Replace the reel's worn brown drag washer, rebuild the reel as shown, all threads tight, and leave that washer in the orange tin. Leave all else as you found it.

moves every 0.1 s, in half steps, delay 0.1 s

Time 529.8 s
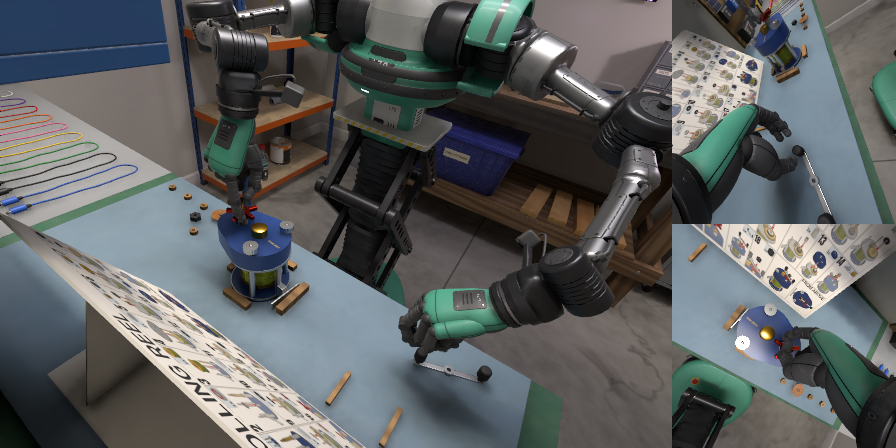C537 R470585380529585543452552429000t533578594i531609621m505540564r490537558l478537555e435536456 L547612327497600501597503478031t515476624i524430626m506430625r490460566l478461559e621540379

R479502528495502504500e476494531
R488502535491502506500i497500500
R498506539490500506500i497500500
R511506539488500509500i497498501
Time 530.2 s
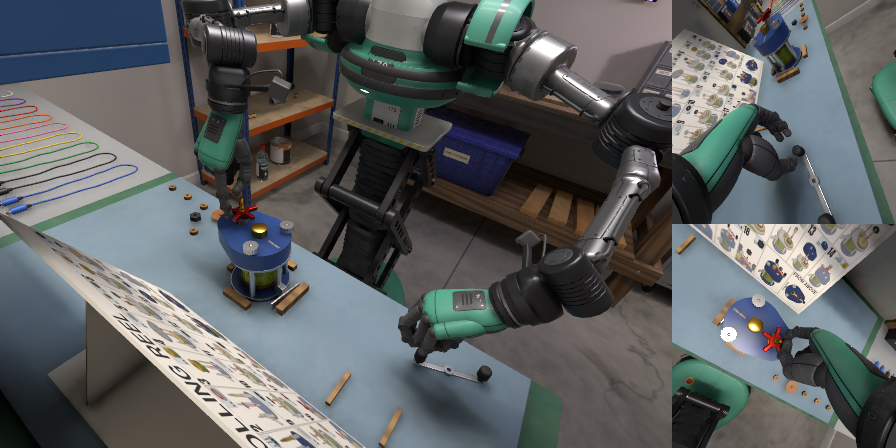C537 R465586385528587540451549428000t533578594i531614620m505540564r490537558l478537555e430535462 L547612327497600501597503478031t515476624i524430626m506430625r490460566l478461559e621540379

R522506534487500510500i497497501
R528506528488500509500i498496502
R519504516493500505500i499495502
R509502505i500494502
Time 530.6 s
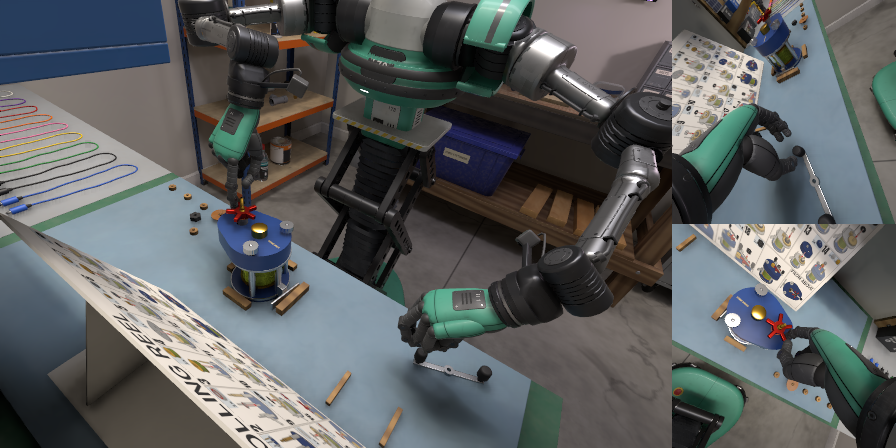C537 R469587392522592532448538424000t533578594i527615619m505540564r490537558l478537555e426536469 L547612327497600501597503478031t515476624i524430626m506430625r490460566l478461559e621540379

Ri501494502
Ri501494502
Ri502495502
R501488502i502495502
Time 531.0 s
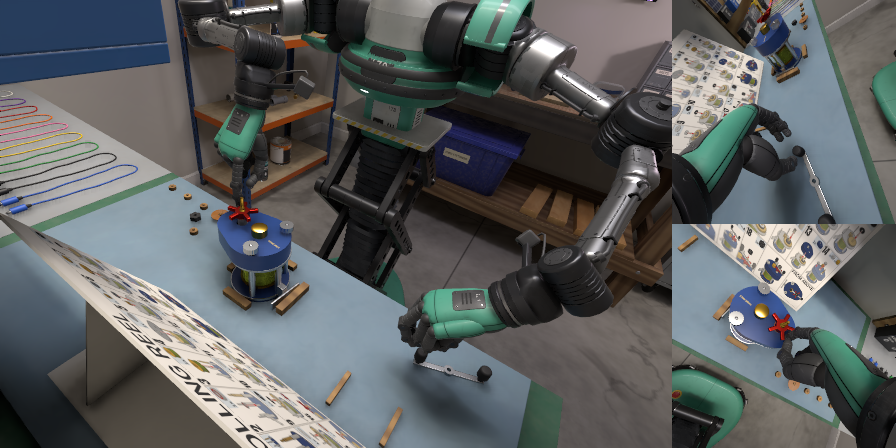C537 R469588393521593531448537423000t533578594i527611621m505540564r490537558l478537555e426537469 L547612327497600501597503478031t515476624i524430626m506430625r490460566l478461559e621540379

R501466502
R502450499498496501500
R500450496498490501500i500501500
R498464490495478498500i500503499
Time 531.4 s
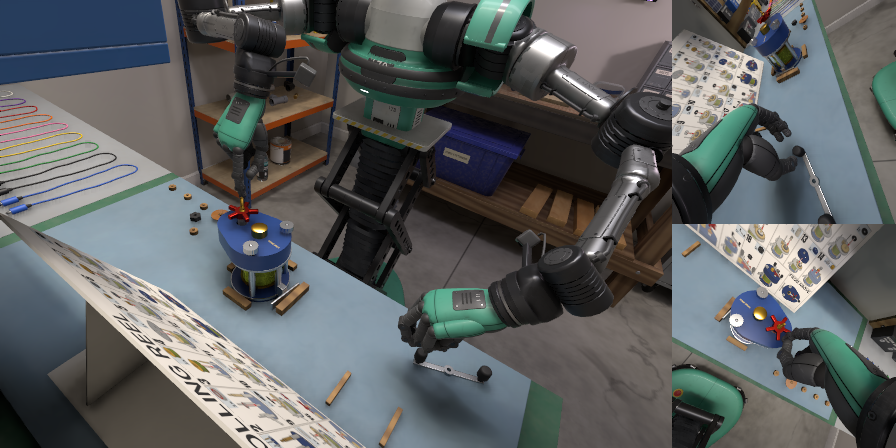C537 R470582393521593531449537423000t533578594i529606623m505540564r490537558l478537555e426534469 L547612327497600501597503478031t515476624i524430626m506430625r490460566l478461559e621540379

R497486482490458497500i500503499e494494511
R497500475485440495500i500502499e493502516
R497506471481426495500e493510516
R496508469478418494500
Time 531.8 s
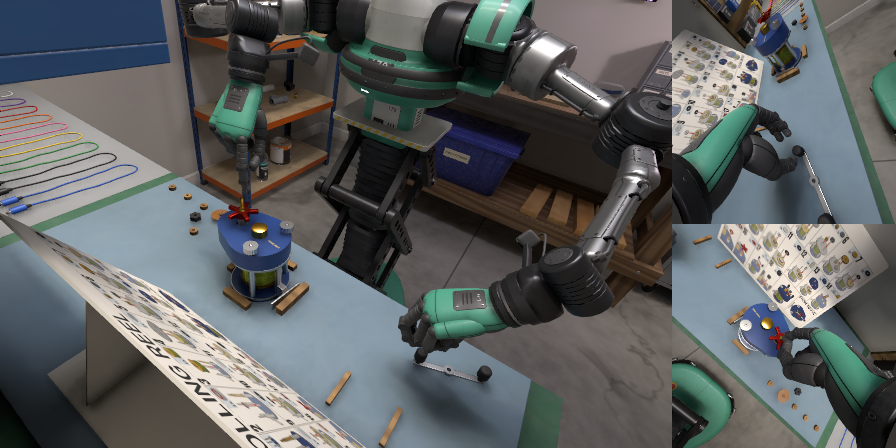C537 R469578389514595529474532409000t533578594i529609622m505540564r490537558l478537555e425533470 L547612327497600501597503478031t515476624i524430626m506430625r490460566l478461559e621540379

R494510468478416494500
R494508468476416494500
R496510467476414494500
R496510469478416494500
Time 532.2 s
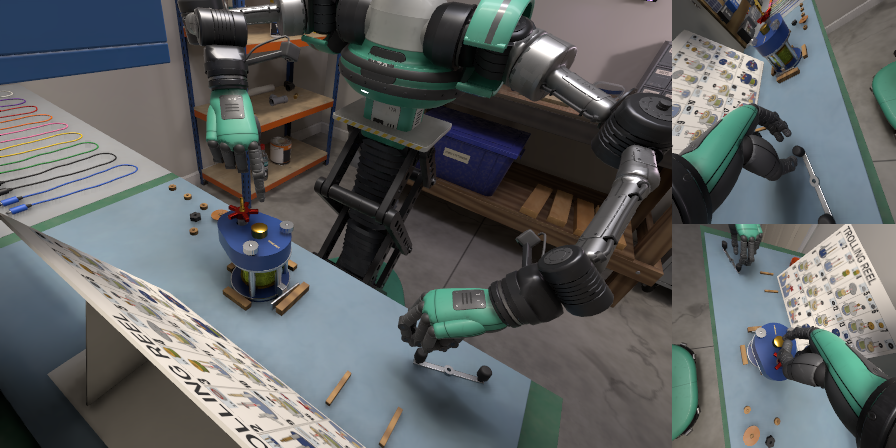C537 R468579382502598519533517407000t533578594i529609621m505540564r490537558l478537555e425537472 L547612327497600501597503478031t515476624i524430626m506430625r490460566l478461559e621540379

R495510470478420494500
R494508474481430495500
R497506482486448497500
R498504490491468499500e512500482
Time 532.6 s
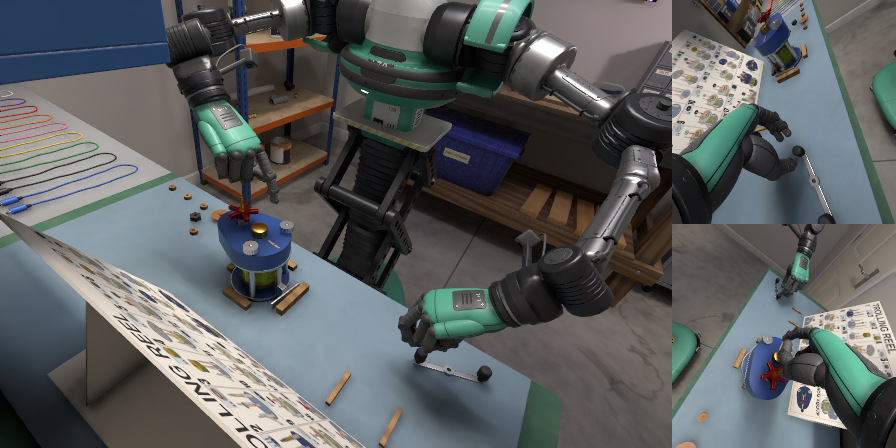C537 R466581375500600504580503440000t533578594i529609621m505540564r490537558l478537555e429542466 L547612327497600501597503478031t515476624i524430626m506430625r490460566l478461559e621540379

R499500496496486500500e505496491
hold
hold
R500500500500500500500
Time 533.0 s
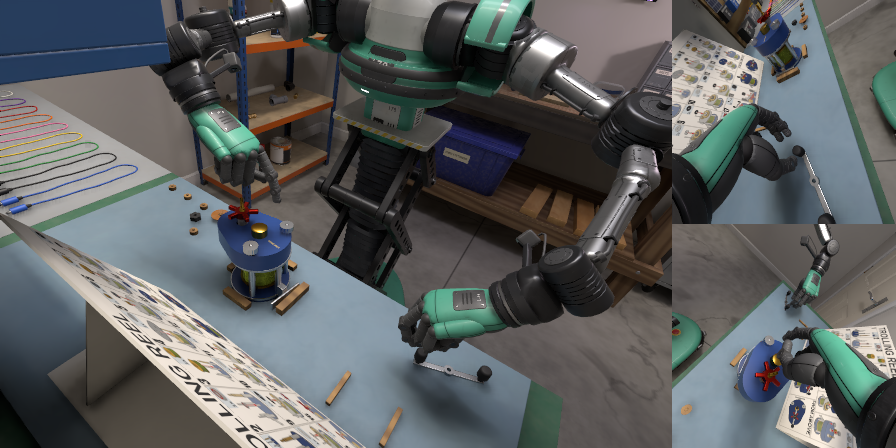C537 R466582373500600500588500452000t533578594i529609621m505540564r490537558l478537555e431542463 L547612327497600501597503478031t515476624i524430626m506430625r490460566l478461559e621540379

hold
hold
Rt499499502i499500500
Rt499487515i496500501m500501501r500501501
Rt495461529i492498502m501501505l500500501
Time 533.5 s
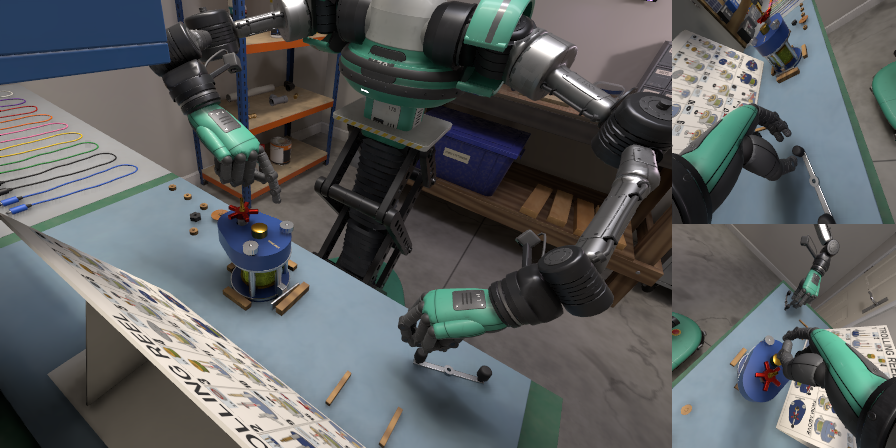C537 R466582373500600500588500452000t533577596i528610622m505540564r490537558l478537555e431542463 L547612327497600501597503478031t515476624i524430626m506430625r490460566l478461559e621540379

Rt489434528i490496502m501502507r500501504l500501502
Rt487434515i492496502m501503509r500501504l501501503
Rt487449500i494498500m500502505r500502506
Rt492472495i497499500m500502503
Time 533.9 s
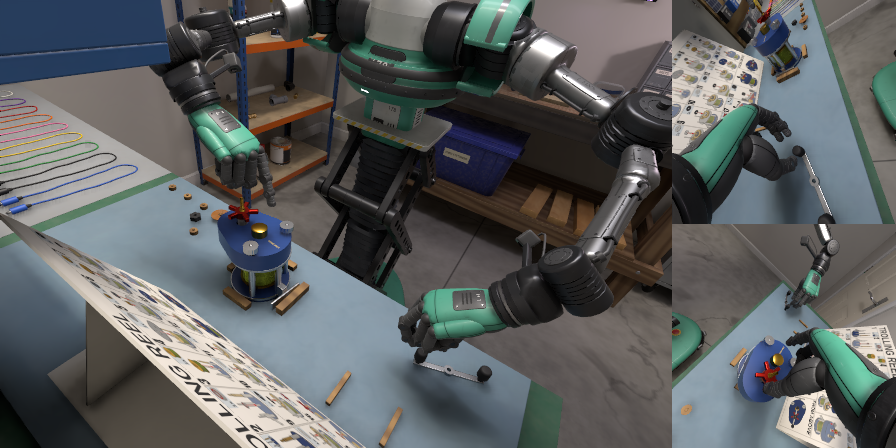C537 R466582373500600500588500452052t521508627i517607624m506543573r490539563l478538557e431542463 L547612327497600501597503478031t515476624i524430626m506430625r490460566l478461559e621540379

Rl500500501
hold
Rt500504501i500498501l500501502
R499500498499500498500t500513502i500492501
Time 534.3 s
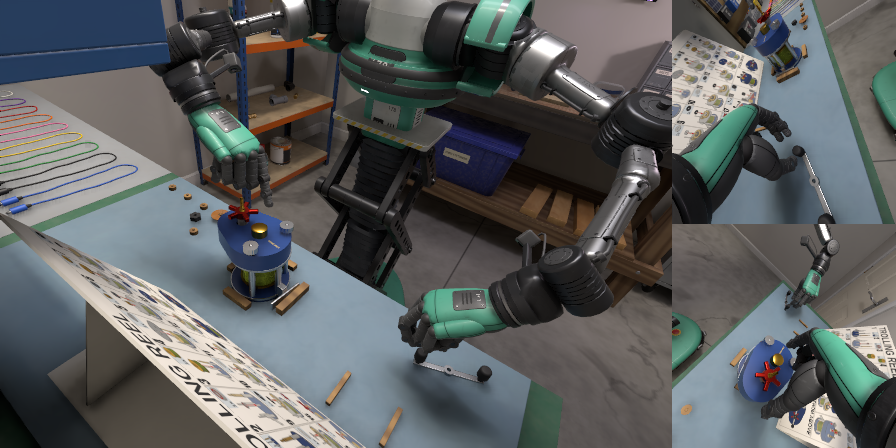C537 R466582373500600500588500452070t515489623i515604624m506544574r490540566l478538558e431542463 L547612327497600501597503478031t515476624i524430626m506430625r490460566l478461559e621540379

R496500495t500517501i500488501
R494500491499498496500i500488500
R494500491499496496500t500510500i500490500
R496504495499496498500t500512500i500489500
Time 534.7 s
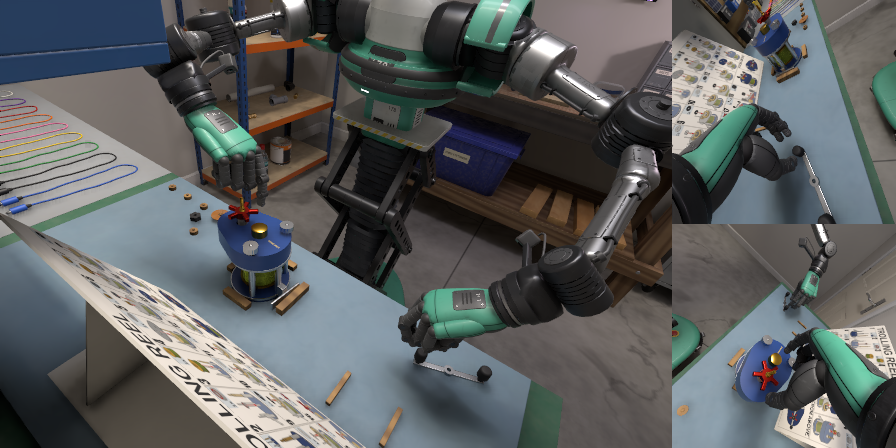C537 R465582372502600499588498453045t515506624i515589626m506544574r490540566l478539560e432543463 L547612327497600501597503478031t515476624i524430626m506430625r490460566l478461559e621540379

R497504499499494498500t500514500i500489500
R500504500500494500500t500511500i500489500
R501506502500492500500t500501500i500496500
R500506500500490500500t500503499i500494499m500500499r500500499l501500499
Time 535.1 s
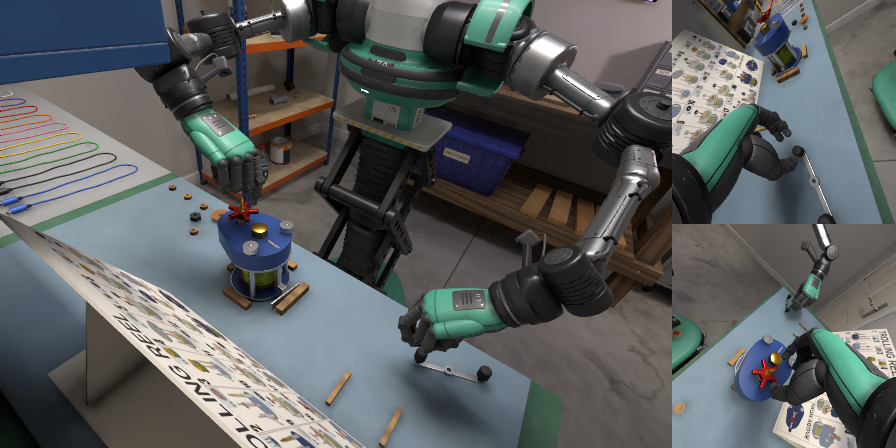C537 R465583371503600499590497456026t515519624i515577626m506544574r490540566l478539560e433543461 L547612327497600501597503478031t515476624i524430626m506430625r490460566l478461559e621540379

R500506500500490500500t500501500i500496500m500499500r500501500l501500500
R502506499500488500500t500503500i500495500r500500501
R502508499500488500500t500501500i500499500r500500501
R503508501500488500500t500507499i500493499m500500499r500500498l500500499
